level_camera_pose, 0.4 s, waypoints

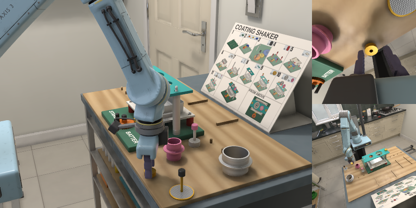R -23 466 760, 0 100 0, -10 0 -99, 42. Camera 1367, -1 38 93, 100 2 0
R494617440500600500490500401042

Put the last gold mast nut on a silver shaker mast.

R494620440500600500489500401042
